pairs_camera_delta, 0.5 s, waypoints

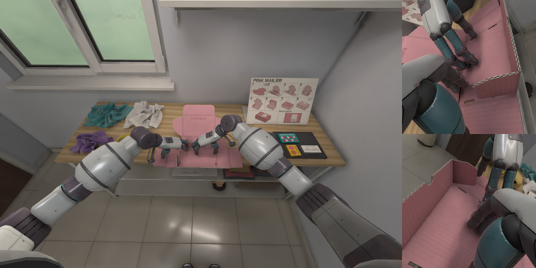R 29 104 868, 0 64 77, -100 -2 1, 85, tips 21 5 154, 30 111 155, 6 111 154. L -151 105 854, -8 49 87, -92 31 -26, 118, tips 22 10 152, 30 -128 154, 6 -129 154. Base. Head 1 50. Camera 1514, 0 -64 -77

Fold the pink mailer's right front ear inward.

R: position x=+0 y=+2 z=+1 rotation rx=-0.1 ry=+0.1 rz=-0.1 grip=+34 thumb thumb_x=+0 thumb_y=-18 thumb_z=-1 index index_x=+0 index_y=+18 index_z=-2 middle middle_x=+0 middle_y=+24 middle_z=-1 | L: position x=-29 y=+9 z=-39 rotation rx=-12.8 ry=-3.3 rz=-16.2 grip=-37 thumb thumb_x=-1 thumb_y=-19 thumb_z=+1 index index_x=+0 index_y=+19 index_z=+1 middle middle_x=+0 middle_y=+21 middle_z=+0 | base forward=+0 left=+0 turn_left=+0.0
